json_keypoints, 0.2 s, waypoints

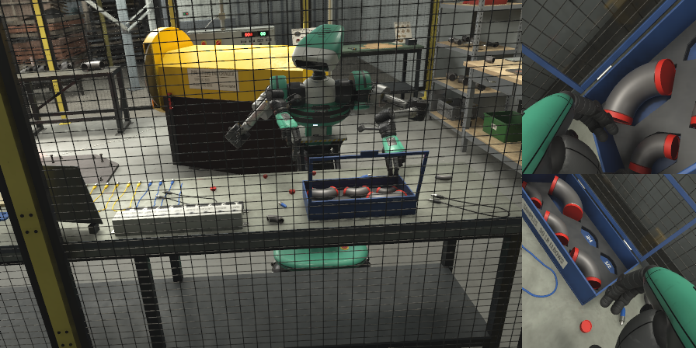R 466 -169 195, 0 1 -100, 90 43 1, 43, tips 15 18 124, 24 76 126, 6 76 126, -10 40 66, -21 40 60. L 612 211 110, 1 12 -99, -100 0 -1, 39, tips 15 -20 125, 24 -74 125, 6 -74 125, -10 -41 66, -21 -39 60. Base. Camera 2184 -276 809, -92 -2 -40, 1 100 -6
{"right": {"points": [465.9, -170.7, 314.9, 437.5, -182.8, 194.7, 494.7, -155.5, 195.1], "thumb": [15.4, 17.6, 124.3], "index": [23.9, 76.0, 125.7], "middle": [6.1, 76.1, 125.7], "ring": [-9.7, 40.1, 66.0], "little": [-21.0, 39.5, 59.6]}, "left": {"points": [610.8, 196.4, 229.5, 582.4, 210.6, 110.1, 641.3, 210.7, 110.6], "thumb": [15.0, -19.9, 124.7], "index": [24.0, -73.8, 125.4], "middle": [6.4, -73.8, 125.4], "ring": [-9.9, -40.6, 66.2], "little": [-20.9, -39.4, 60.0]}, "base": [0.0, 0.0, 0.000]}

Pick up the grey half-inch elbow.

{"right": {"points": [464.4, -169.7, 315.3, 436.4, -182.4, 195.0, 494.3, -154.6, 195.7], "thumb": [15.9, 18.2, 124.3], "index": [24.0, 76.7, 125.0], "middle": [6.1, 76.8, 125.0], "ring": [-9.7, 40.3, 65.5], "little": [-21.6, 39.5, 58.9]}, "left": {"points": [569.2, 288.3, 246.8, 540.9, 301.8, 127.3, 599.7, 295.3, 127.3], "thumb": [14.9, -19.8, 123.9], "index": [23.9, -74.2, 125.3], "middle": [6.7, -73.5, 125.5], "little": [-20.7, -39.4, 60.1]}, "base": [0.0, 0.3, 0.000]}
